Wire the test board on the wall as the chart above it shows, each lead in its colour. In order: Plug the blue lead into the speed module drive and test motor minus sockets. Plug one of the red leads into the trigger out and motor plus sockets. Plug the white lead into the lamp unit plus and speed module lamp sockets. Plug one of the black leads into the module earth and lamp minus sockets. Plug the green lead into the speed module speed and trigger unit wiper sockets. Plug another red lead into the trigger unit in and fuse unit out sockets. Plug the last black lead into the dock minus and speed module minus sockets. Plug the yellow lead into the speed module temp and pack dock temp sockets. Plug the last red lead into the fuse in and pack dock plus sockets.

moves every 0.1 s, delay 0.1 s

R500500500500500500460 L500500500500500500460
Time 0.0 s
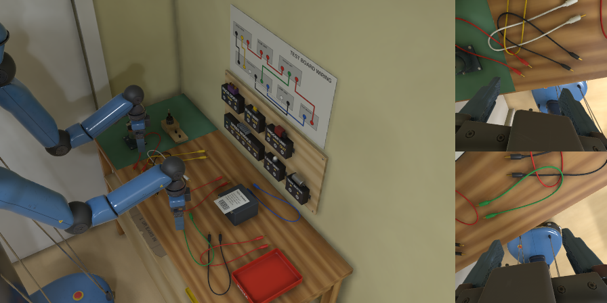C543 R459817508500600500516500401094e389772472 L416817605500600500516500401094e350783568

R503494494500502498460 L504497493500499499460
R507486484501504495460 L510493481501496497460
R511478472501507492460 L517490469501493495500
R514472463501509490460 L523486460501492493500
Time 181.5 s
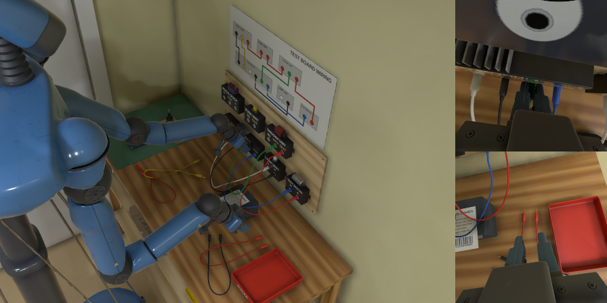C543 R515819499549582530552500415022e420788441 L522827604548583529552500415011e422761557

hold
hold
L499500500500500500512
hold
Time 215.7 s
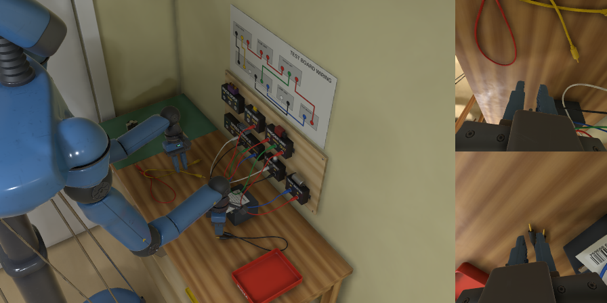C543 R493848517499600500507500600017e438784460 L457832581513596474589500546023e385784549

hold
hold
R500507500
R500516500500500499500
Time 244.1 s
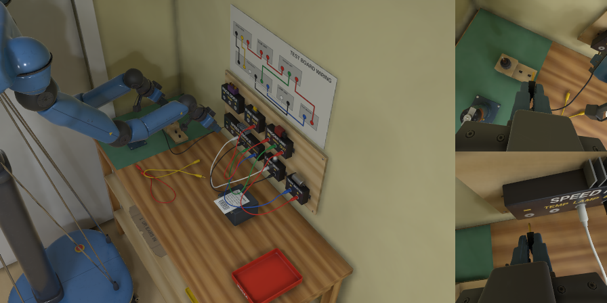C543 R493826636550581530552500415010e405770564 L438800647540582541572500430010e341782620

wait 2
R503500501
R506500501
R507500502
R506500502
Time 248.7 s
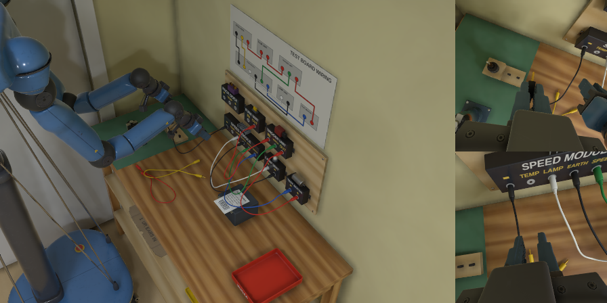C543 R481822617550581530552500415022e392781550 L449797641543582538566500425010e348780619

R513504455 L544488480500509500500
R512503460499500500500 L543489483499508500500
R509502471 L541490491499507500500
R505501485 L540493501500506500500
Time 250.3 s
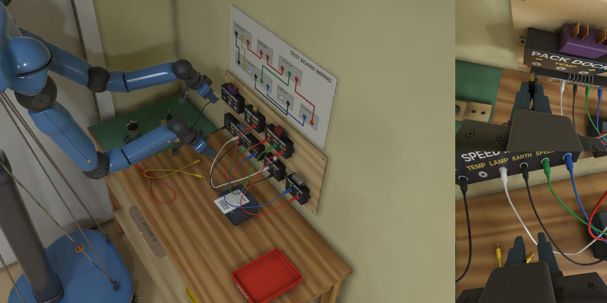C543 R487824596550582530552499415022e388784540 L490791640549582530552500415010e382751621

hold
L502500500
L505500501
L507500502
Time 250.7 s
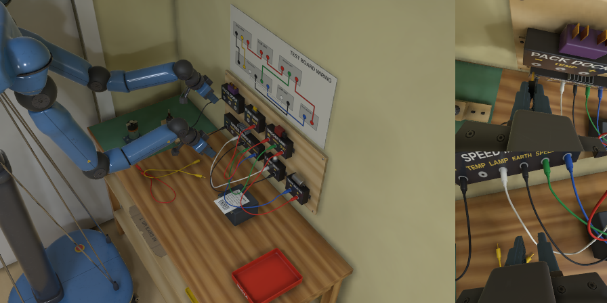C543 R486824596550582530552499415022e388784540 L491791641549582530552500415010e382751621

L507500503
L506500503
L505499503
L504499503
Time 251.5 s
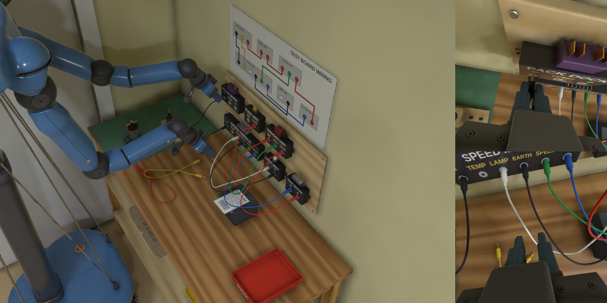C543 R486824596550582530552499415022e388784540 L495791642549582529552500414011e386745622

L504500503
L507500504
L508500505
L509500506
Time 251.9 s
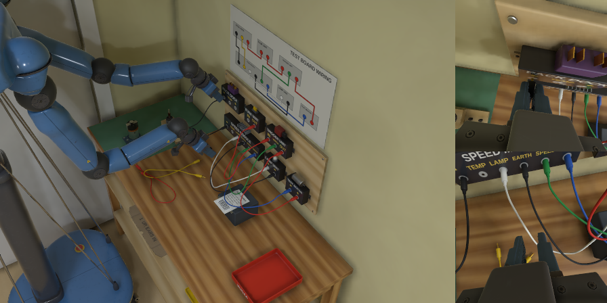C543 R486824596550582530552499415022e388784540 L496791643549582529552500415011e387743622

L511500507
L511501507
L510501506
R503502502500500501500
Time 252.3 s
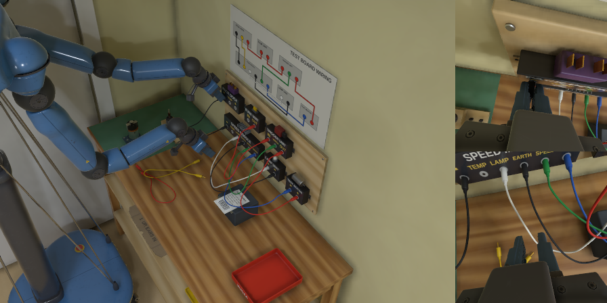C543 R486823596550581530552499415022e388784540 L497791644548583529552500414011e390737623

hold
hold
R503503501 L509501506
L507501504
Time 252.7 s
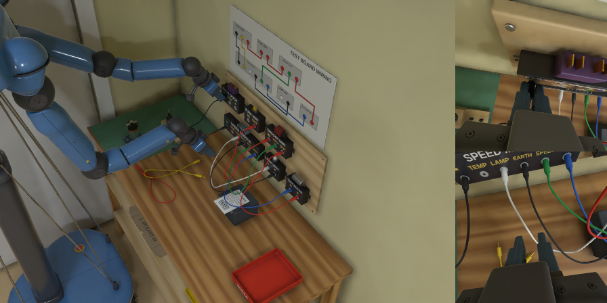C543 R486823596549582530552500415022e388784540 L497791644547583529552500414011e391736623

L504501503
L501501501
L499501499
L499501499
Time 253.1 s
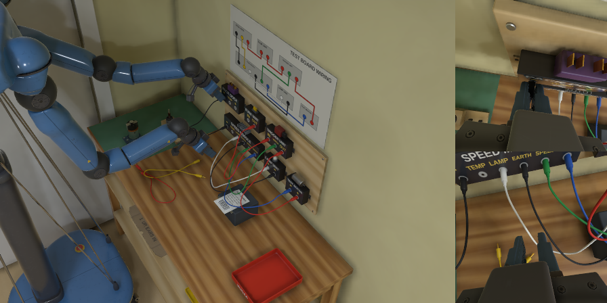C543 R486824596549582530552500415022e388784540 L497791644549582529552500414011e389741623

hold
hold
L499501499500500500512
hold
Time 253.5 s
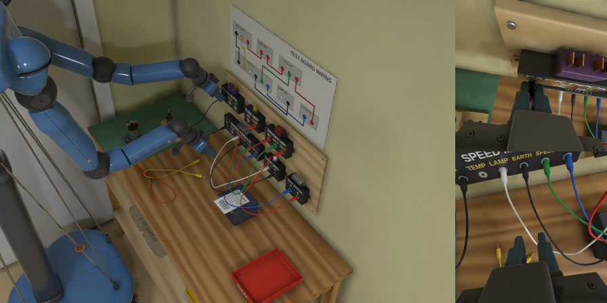C543 R487824596549582530552500415022e388784540 L497791644550582530552499414011e388742623

hold
hold
hold
hold
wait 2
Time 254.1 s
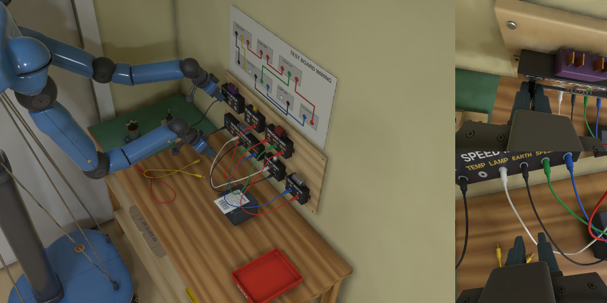C543 R487824596549582530552500415022e388784540 L497791644550582530552499414013e388742622

hold
hold
R496499496500503500500 L497497499
R490497490500507500500 L492492496
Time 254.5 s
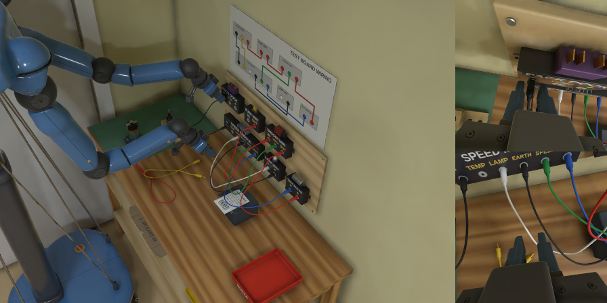C543 R486824596549582530552500414022e388784540 L496791643549582529552500414023e387742622

R482495482500512500500 L482490488
R476493476500516500500 L469490480
R473492472500519500500 L459495476
R472492472500519500500 L456500474500499500500
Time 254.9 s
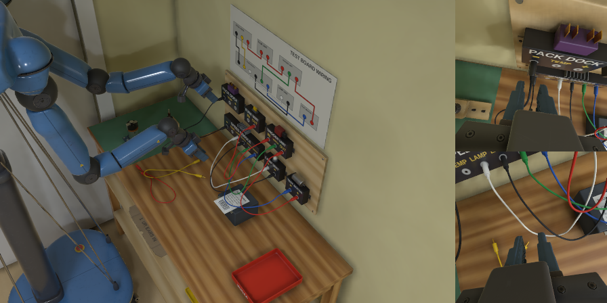C543 R478822588554582519534500406022e380786536 L487788637550582529552499414023e381753620

R475493475500517500500 L464505480
R480495480500514500500 L478507489500499501500
R488497486499510500500 L491507497
R496499494 L498504499
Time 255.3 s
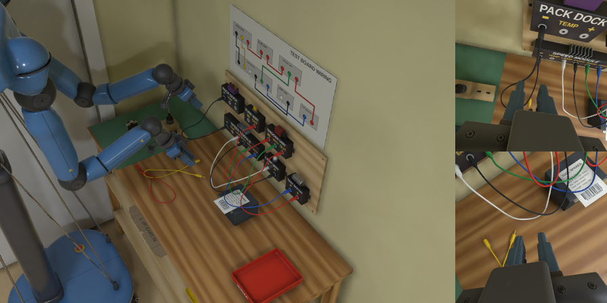C543 R468819579557582507512500401022e370788530 L473789631549582530552499415023e369766616

hold
R500500500500500500500
hold
B500496500
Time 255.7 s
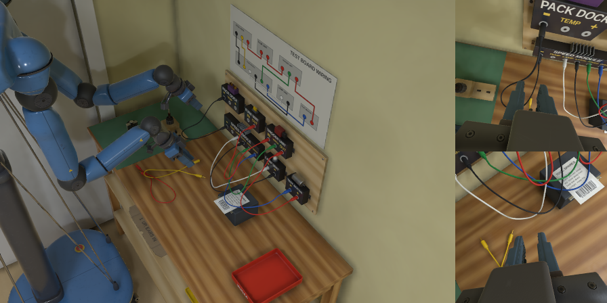C543 R467819577557582504508500400022e369788530 L473790630549582530553500415023e368766616

B500487500
B499475500
B499470500
B499475499
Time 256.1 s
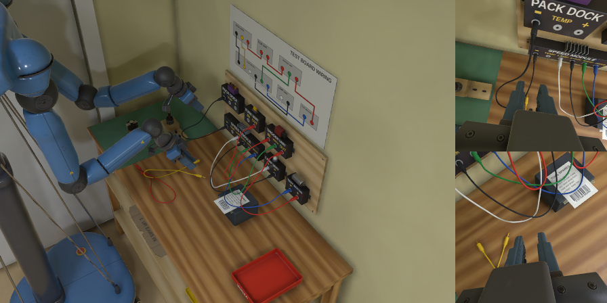C543 R469818574558582504508499400022e372788525 L475790627549582529553499415023e371766611

B500488499
R498499503
hold
hold
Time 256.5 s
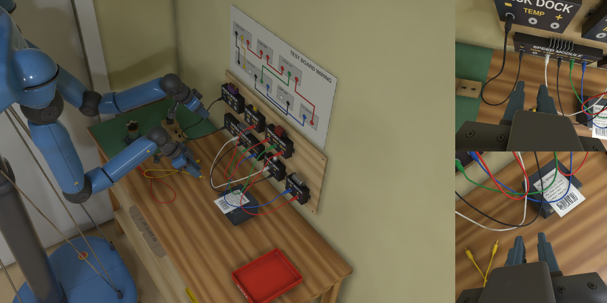C543 R474819564557582505508501400022e376788519 L481790617548582531552501415023e375766605

hold
hold
hold
hold
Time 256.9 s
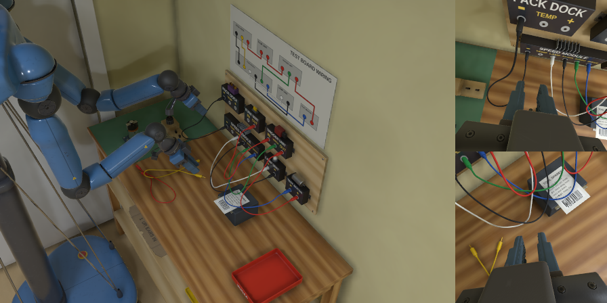C543 R473819567557582504508499400022e375788520 L479790621549582530553500415023e374766606

hold
hold
L493500506498496502500
L488500508497491504500
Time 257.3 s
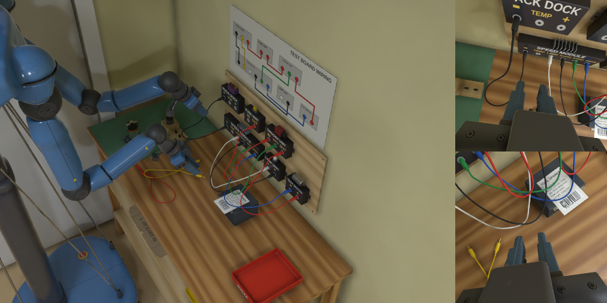C543 R473819566557582504508500400022e375788519 L479790620549582530553500415023e374766606

L484501510496488506500
L481501511494485507500
L480502513493484507500
L479503515493484507500
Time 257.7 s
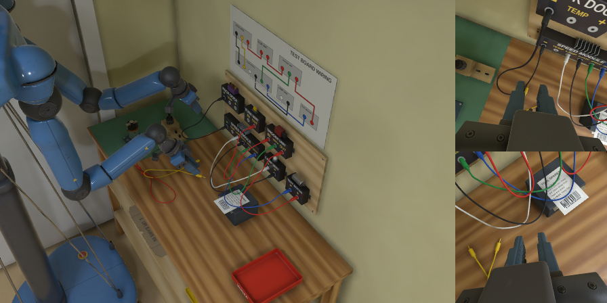C543 R473819566557582504508500400022e375788520 L471791625534588532569499428023e375765607

L478506515492484507500
L478508514492484506500
L479510512492484505500
L480513511491484505500
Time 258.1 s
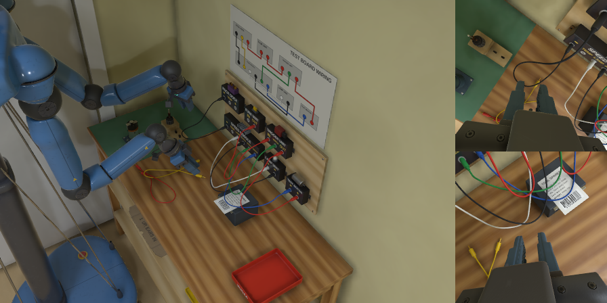C543 R473819567557582504508500400022e375788520 L463793631520594528583499444023e376764611

L481516511491484505500
R500500502500501500500 L480518512491484504500
R499501511500504500500 L480520512491484503500
R498502522500509500500 L480521512491484503500
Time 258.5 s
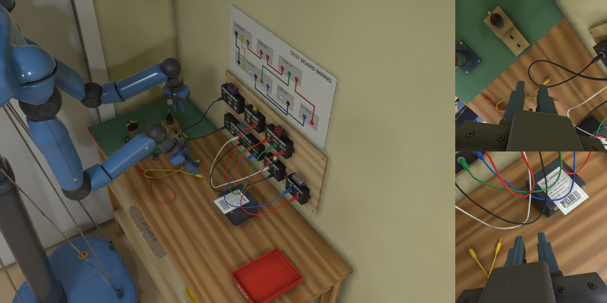C543 R473819567557582503506500400022e376788520 L454801637506598517595499469023e374765616

R498503533500514500500 L481521512490485502500
R498504542500517500500 L481522512490485501500
R498507545500518500500 L482522512490484501500
R497511543500518500500 L482521512490484501500
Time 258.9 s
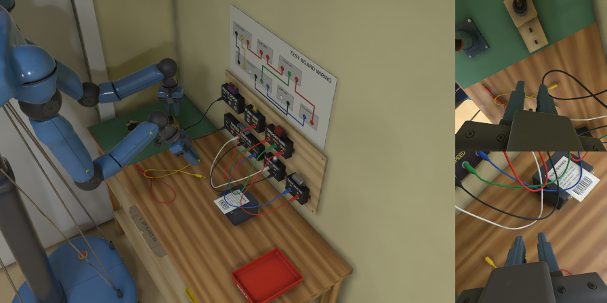C543 R473820580557582493488500401022e383787529 L446809641501600505599499489023e370769621

R497521536500515500500 L482520511490484500500
R498532528501511500500 L482520511491484499500
R498539516501507500500 L483521511491484498500
R498541507 L484520511491484497500
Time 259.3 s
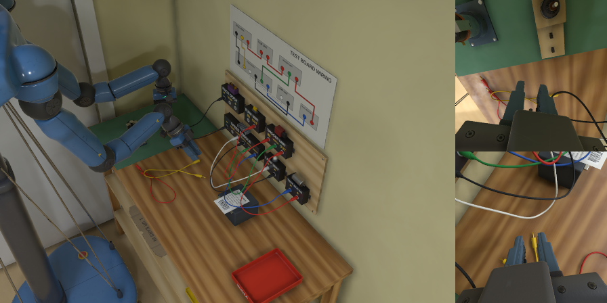C543 R472832598554581479464499407022e392781545 L438820647502599488598500517023e363772626

R499537501 L483520511491484497500
R500527500 L484520511491485497500
R500515499 L486517509492487497500
L490512507495490497500
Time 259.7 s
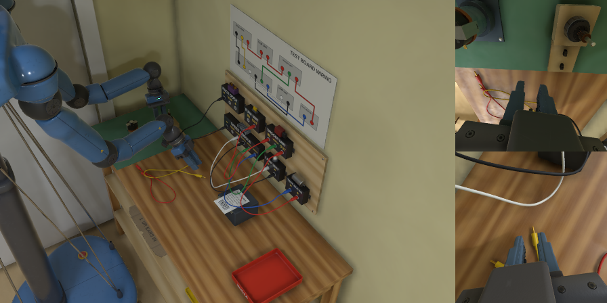C543 R472846598554581478463499407022e394779548 L431829652510597476592500540023e355776629

L494507504497495499500
hold
L500499500500500500500
hold
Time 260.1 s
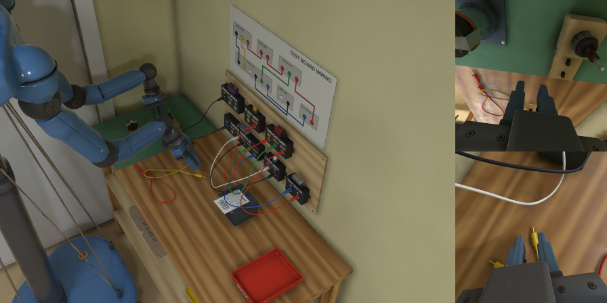C543 R472846599554582479464500407022e394779548 L428832654514595473589501546023e351778630

hold
L500500500
R500504499
R501512498
R501517498500499500500
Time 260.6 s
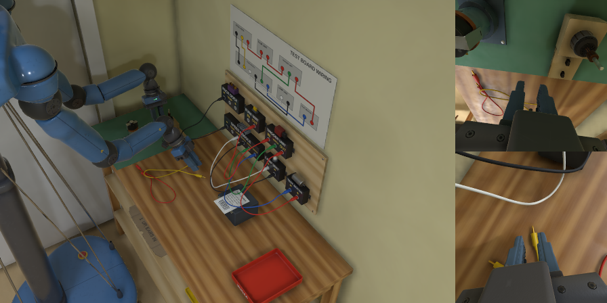C543 R472847598554582479464500407022e394779548 L429831654514595473589500546023e351778630

R501519499
R500517499500499500500
R500513499
R500508499
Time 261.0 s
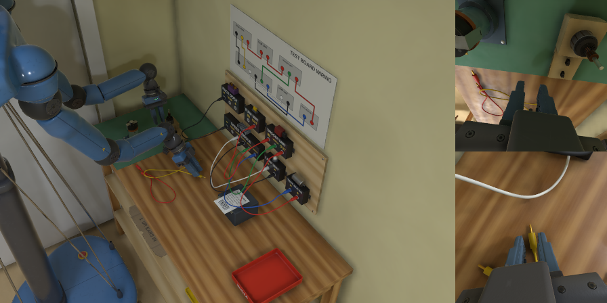C543 R472854598554582479464500407022e396778550 L429831654514595473589500546023e352778630

hold
hold
R500500500500500500477
hold
hold
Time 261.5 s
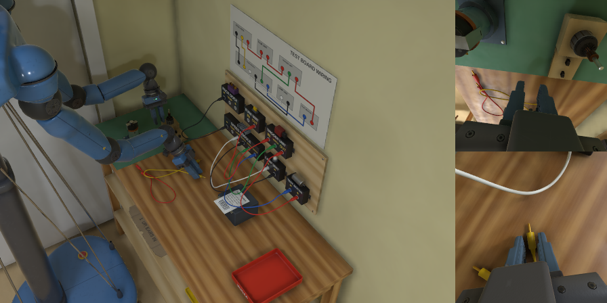C543 R472857597554581479465500406022e396777551 L429831654514595473589500546023e352778630

hold
hold
hold
R499498500
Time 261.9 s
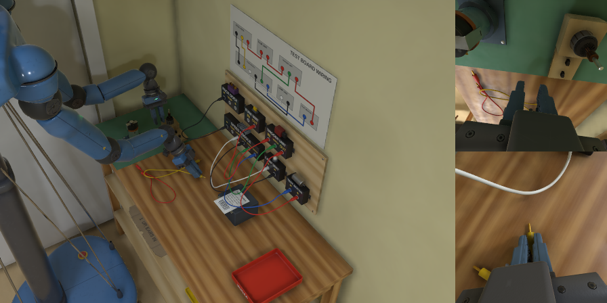C543 R472857597554581479465500406010e397777551 L429831654514595473589500546023e352778630

R500488500
R500476500
R500465500
R499456500500500500500
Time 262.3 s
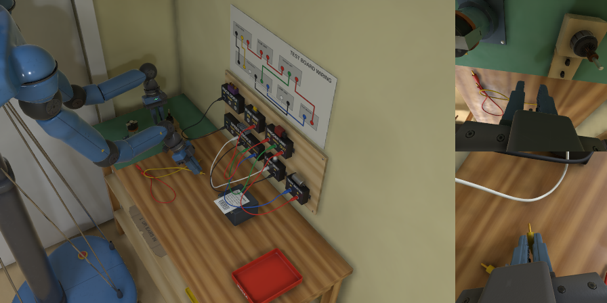C543 R472850597554582479465500406010e395779549 L429832654514595473589500546023e352778630

R499452500
R499452500
R498452500499499498500
R497450500498498496500
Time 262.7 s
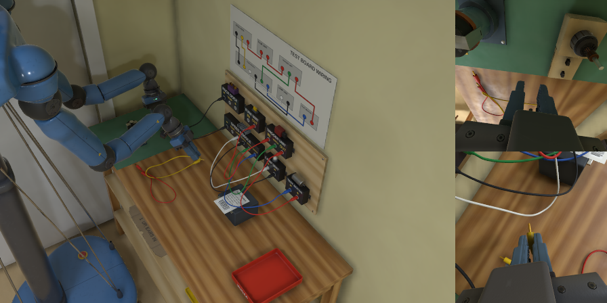C543 R472829598554582480466500406010e392781545 L429831654514595473589500546023e352778630

R495449500498497495500
R494448500498496494500
R493448501498496493500
R492448501497496492500
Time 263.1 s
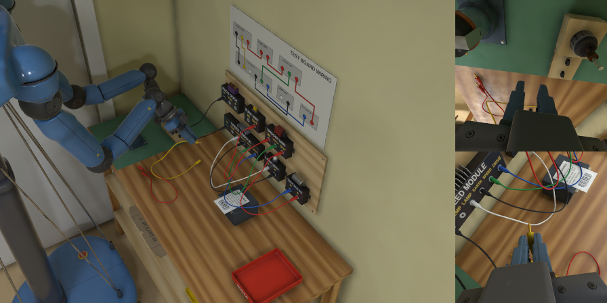C543 R469807598562576481471500404010e390782545 L429831654514595473589500546023e352778630

R492448501497495492500
R492447501498495492500
R492447501498496492500
R492448501498496492500
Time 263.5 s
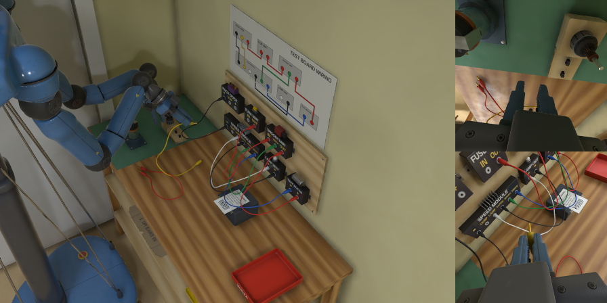C543 R466783598572568484478500402010e388781546 L429831654514595473589500546023e352778630

R491448502498495492500
R491447501499495492500
R491447501499495492500
R491448501499496492500
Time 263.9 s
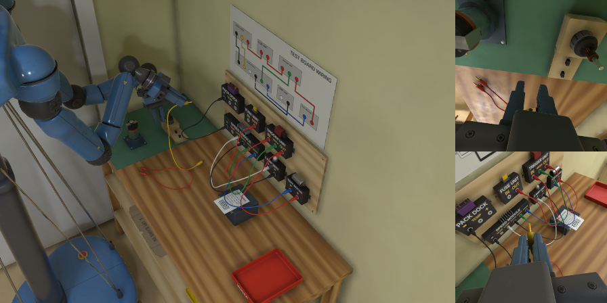C543 R462760599580559488486500401010e388779551 L429831654514595473589500546023e352778630

R492447502499496491500
R492447502499495491500
R491448502499495492500
R491447502499495492500
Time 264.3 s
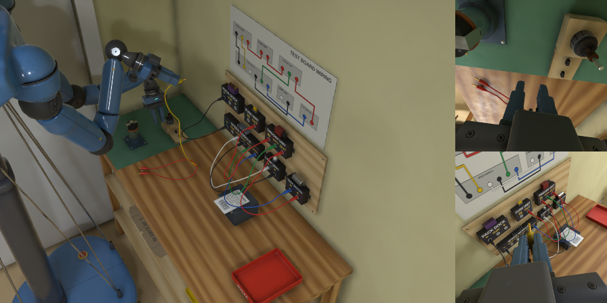C543 R458737600588548494493500400010e389775560 L429831654514595473589500546023e352778630

R491447501500495492500
R491449501500495492500
R495455502500495493500
R500466503500496494500 L500500499
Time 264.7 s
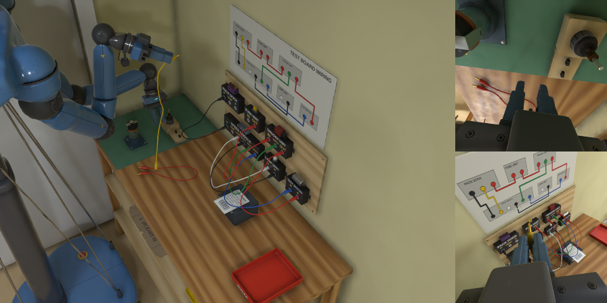C543 R454714601593537500501499400010e390768571 L429831654514595473589500546023e352778630

R507488502500497497500 L500500496498499499500
R512509502500498500500 L501500491495498497500
R514519501500499502500 L501501484491495494500
R513521500 L501501477488493492500
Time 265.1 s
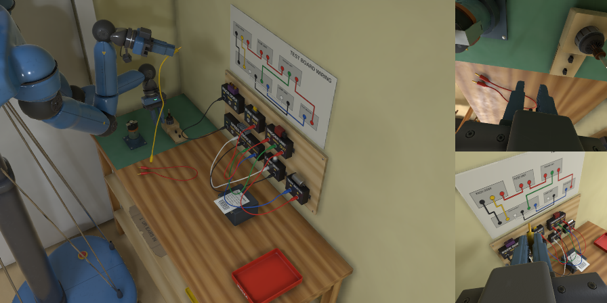C543 R458712602594535504505499400010e392765573 L429832651518593468588500548023e350778629

R511522501500500502500 L501500475487493491500
R510522501500500503500 L501500475486493491500
R510521501500500503500 L502500475486493490500
R510521501500500503500 L502500475486493490500
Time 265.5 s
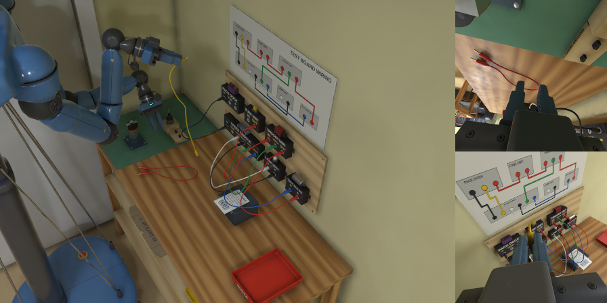C543 R462720602593538504505499400010e393769567 L429832642531584455582500557023e343782626

R509520501 L502500475487493489500
R507518500500500502500 L502499476487493489500
R503515499 L502498476487493489500
R500513500 L501498478488493489500
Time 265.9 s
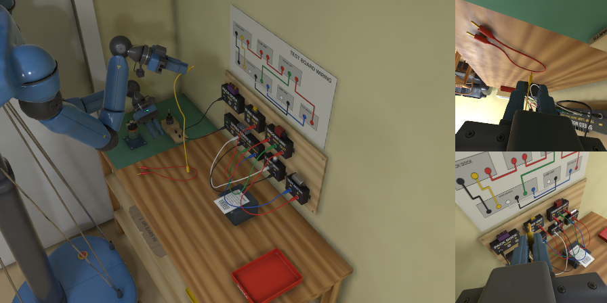C543 R467730602591541504504499400010e394773562 L430832630550565443575500566023e334785621

R500511500 L501499481490494490500
R500508500 L501499486493495492500
R500504500 L500500492496497495500
hold
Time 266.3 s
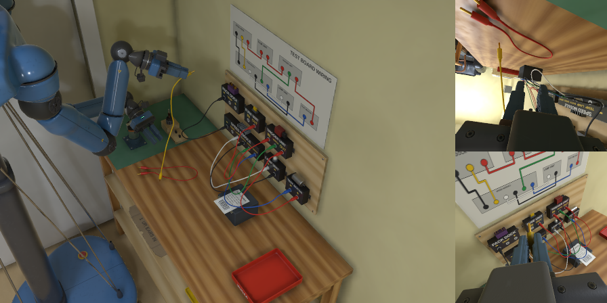C543 R467734602591541504505500400010e392775559 L430831622563549440569500572023e327787616

hold
hold
hold
hold
